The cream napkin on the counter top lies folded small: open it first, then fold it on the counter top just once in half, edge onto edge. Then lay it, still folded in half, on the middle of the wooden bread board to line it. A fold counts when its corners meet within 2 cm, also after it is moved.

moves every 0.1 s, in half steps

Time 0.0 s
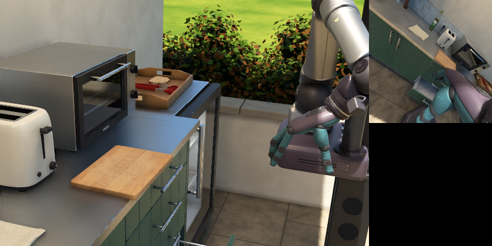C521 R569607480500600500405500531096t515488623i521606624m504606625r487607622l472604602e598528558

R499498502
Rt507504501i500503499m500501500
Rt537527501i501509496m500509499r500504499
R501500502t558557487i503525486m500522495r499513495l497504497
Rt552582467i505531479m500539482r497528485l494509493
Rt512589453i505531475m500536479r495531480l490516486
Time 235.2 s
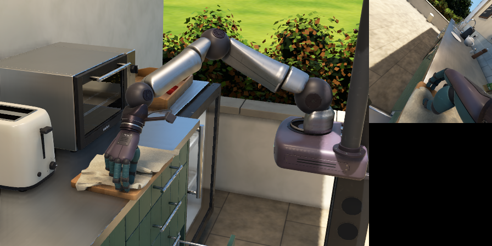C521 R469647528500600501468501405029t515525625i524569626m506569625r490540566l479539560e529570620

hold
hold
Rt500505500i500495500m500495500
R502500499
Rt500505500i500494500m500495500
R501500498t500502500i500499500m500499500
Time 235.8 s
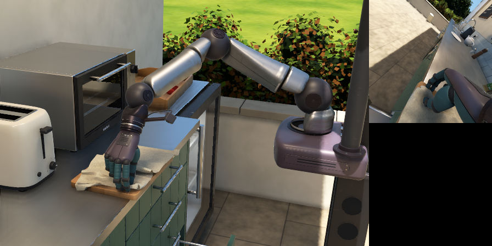C521 R469647528500600501468501405020t515529625i524564626m506564625r490540566l479539560e529570620

R501500498t501513497i499494498m500494498r500500498l500500499
Rt502523492i498489496m499489495r500500497l500500497
Rt502526490i498487496m499488495
R504498501500500500500t501514494i499492498r500500497
Rt500505498i500495499m500498500r500500497l501501498
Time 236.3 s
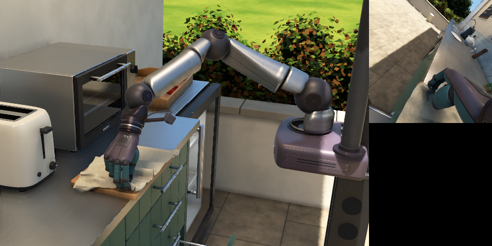C521 R469647528500600501468501405000t516545620i522557624m505555622r490540563l479539557e529570620

Rt500501500i500497499m500500501l501501498
Rt500499501i500498500r500500497l501501498
Rt499498502m500500501l500500498
Rr500501497l500500498
Ri500498500l500500498
R502498501r500501498l500501498
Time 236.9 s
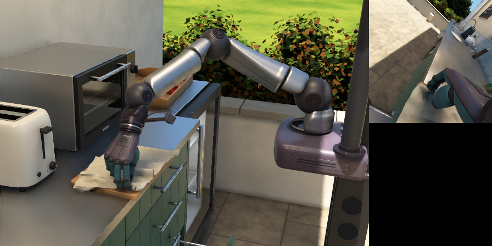C521 R469647528500600501468501405000t516542622i523556625m506555624r490541558l479540553e529570620

Rr499501499
R502496501t500504499i500497499m500497500r499501499
Ri500496499m500497499
R502494501t501505498r500501499
Rm500497499r500501499l500501499
Ri499496499
Rr500501499
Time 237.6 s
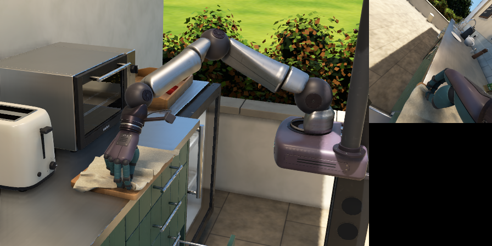C521 R469647527500600501468501405000t516542622i523555625m506553624r490543556l478542551e529570620

hold
R503498503t500506498
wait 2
R501488498
R500478492
R498472485
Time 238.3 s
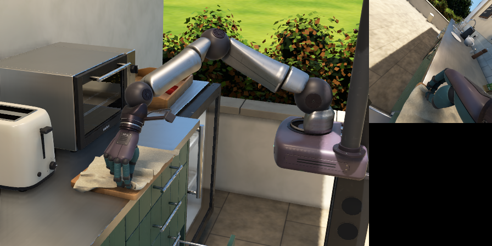C521 R469646527500600501468501405000t516542622i523555625m506553624r490543556l478542551e529569619

R496474478
R491482472
R489488466
R488494461
R488494461
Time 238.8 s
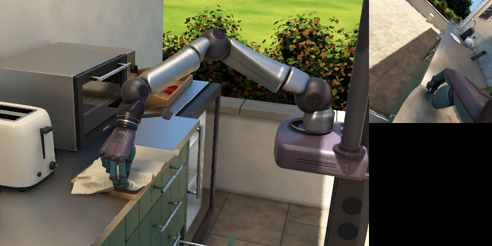C521 R467642521501600502468502405000t516542622i523555625m506553624r490543556l478542551e528569614

R494496471
hold
R501498496
hold
hold
hold
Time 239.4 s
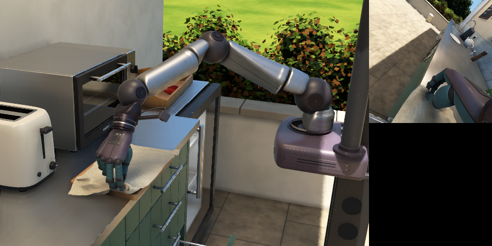C521 R466642518500600501468502405000t516542622i523555625m506553624r490543556l478542551e527570610

R499508496
R495518488502500499500
R494528486
R493530488
R496528493
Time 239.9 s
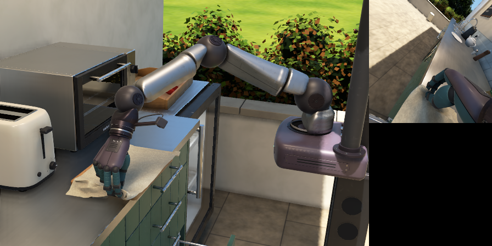C521 R465646515501600503468503405000t516542622i523555625m506553624r490543556l478542551e526573607

R499524496
R501524498
R500522500
hold
R502508501
